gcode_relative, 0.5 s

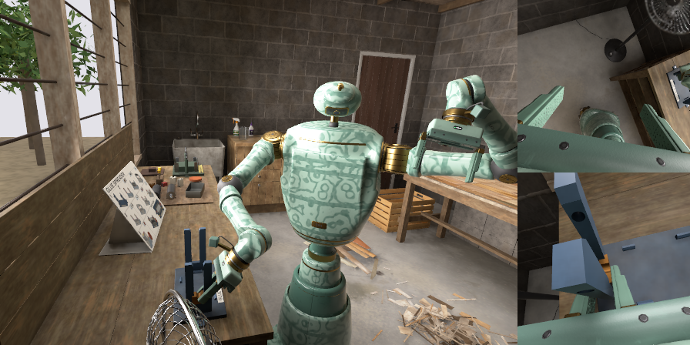R 635 -214 67, 43 -55 -72, -79 -62 0, 21. L 378 329 443, 40 -13 -91, 5 -99 16, 110. Base. Camera 1201 180 616, -89 -38 -27, -40 92 4

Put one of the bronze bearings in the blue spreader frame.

T1 G91 G1 X-0.3 Y-1.8 Z-2.9 A-0.4 B-0.1 C-0.1 S19.9
T2 G91 G1 X-0.3 Y-0.2 Z0.2
